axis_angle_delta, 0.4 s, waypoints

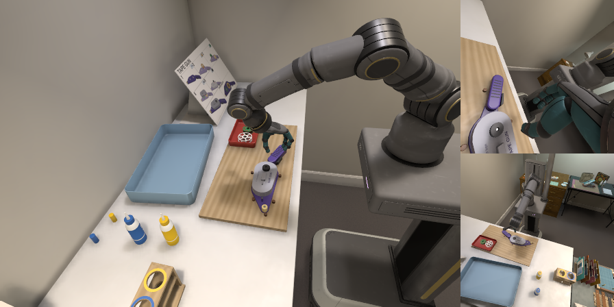R 434 30 144, 0 0 -100, -88 -47 0, 40, tips 13 13 104, 18 66 105, 3 65 105. Base. Camera 372 649 662, 25 -72 -65, -96 -25 -9

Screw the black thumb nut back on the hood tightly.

done
